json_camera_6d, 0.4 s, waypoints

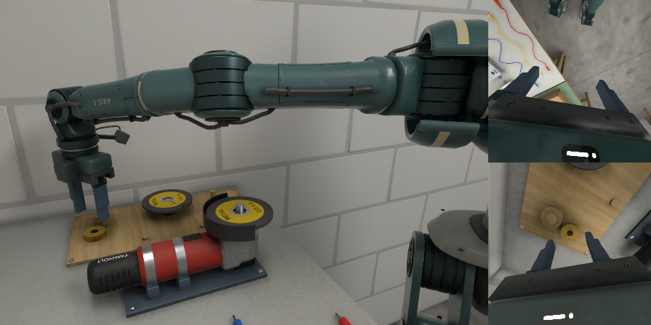R -304 94 632, 0 94 35, 89 16 -44, 58. L 427 -20 133, 0 94 34, 94 11 -31, 110. Base. Camera 363, 0 -94 -34
{"right": {"position": [-0.304, 0.094, 0.632], "rotation": [0.465, -0.307, 0.831, 0.885, 0.161, -0.436], "gripper": 0.058}, "left": {"position": [0.427, -0.020, 0.133], "rotation": [0.330, -0.316, 0.889, 0.944, 0.114, -0.310], "gripper": 0.110}, "base": [0.000, 0.000, 0.000]}

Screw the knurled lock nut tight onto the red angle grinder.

{"right": {"position": [-0.305, 0.134, 0.644], "rotation": [0.461, -0.303, 0.834, 0.888, 0.163, -0.431], "gripper": 0.058}, "left": {"position": [0.427, -0.020, 0.133], "rotation": [0.330, -0.316, 0.889, 0.944, 0.114, -0.310], "gripper": 0.110}, "base": [0.000, 0.000, 0.000]}
